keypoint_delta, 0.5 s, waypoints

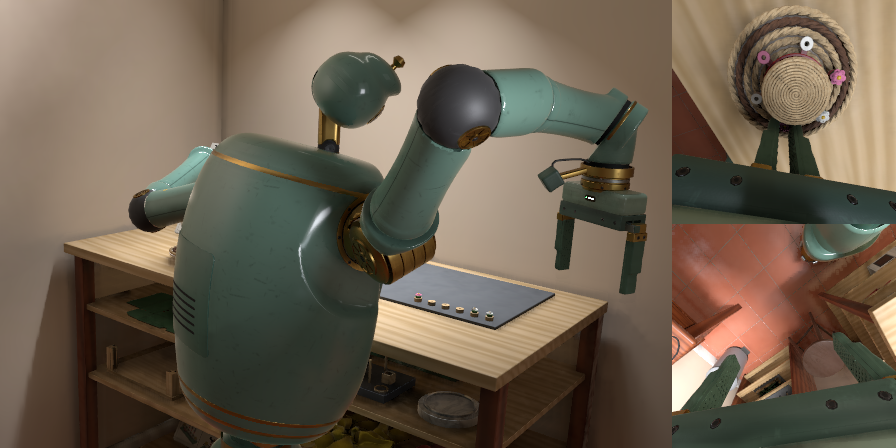R 373 287 1036, 0 100 0, -47 0 88, 110. L -326 507 1937, 0 100 0, 94 0 34, 13. Base. Camera 565, 1 22 98, 100 -5 0

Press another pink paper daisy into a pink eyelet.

R500500500501499500500500500 L500504500514500505486500495 B500500500
